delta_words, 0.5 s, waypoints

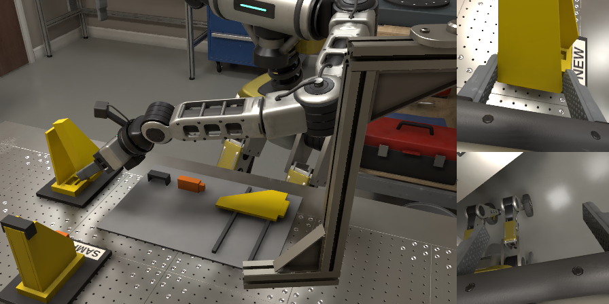R -332 303 1102, 0 100 0, -75 0 66, 110. L -277 538 804, -73 62 28, 36 0 93, 71. Base. Camera 1422, 0 53 84, 100 0 0

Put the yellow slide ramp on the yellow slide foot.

R away 1 L left 45 down 12 away 27 tipaway 6 tipleft 16 close 10 B499500500
